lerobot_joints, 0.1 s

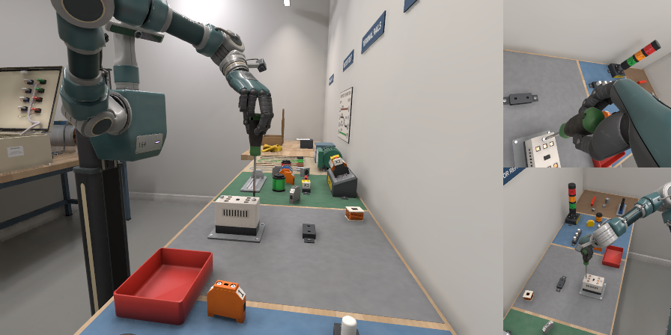R joints 140 33 -121 111 90 -86 101, 515 -122 266, -1 -4 -100, 83 -56 2, 24, tips 16 27 124, 24 67 125, 6 65 125, -11 43 56, -22 42 51. Torso joints 599. Base. Camera 713 -770 302, -30 94 -19, 95 30 0
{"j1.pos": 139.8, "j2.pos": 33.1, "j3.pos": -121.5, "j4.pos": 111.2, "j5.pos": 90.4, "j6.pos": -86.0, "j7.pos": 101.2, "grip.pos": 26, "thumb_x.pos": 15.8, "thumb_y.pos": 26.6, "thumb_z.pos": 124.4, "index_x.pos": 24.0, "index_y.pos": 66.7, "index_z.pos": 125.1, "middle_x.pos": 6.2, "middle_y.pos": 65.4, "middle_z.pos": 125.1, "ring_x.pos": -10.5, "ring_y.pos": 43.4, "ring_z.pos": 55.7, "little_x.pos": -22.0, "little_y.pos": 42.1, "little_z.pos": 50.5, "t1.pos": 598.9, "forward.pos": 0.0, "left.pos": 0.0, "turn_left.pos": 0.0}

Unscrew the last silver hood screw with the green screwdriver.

{"j1.pos": 139.2, "j2.pos": 33.1, "j3.pos": -121.7, "j4.pos": 111.6, "j5.pos": 89.8, "j6.pos": -85.6, "j7.pos": 101.8, "grip.pos": 10, "thumb_x.pos": 19.0, "thumb_y.pos": 50.5, "thumb_z.pos": 116.4, "index_x.pos": 21.4, "index_y.pos": 51.2, "index_z.pos": 119.9, "middle_x.pos": 5.8, "middle_y.pos": 58.1, "middle_z.pos": 122.8, "ring_x.pos": -10.7, "ring_y.pos": 43.7, "ring_z.pos": 55.5, "little_x.pos": -21.6, "little_y.pos": 42.1, "little_z.pos": 50.4, "t1.pos": 598.9, "forward.pos": 0.0, "left.pos": 0.1, "turn_left.pos": 0.0}
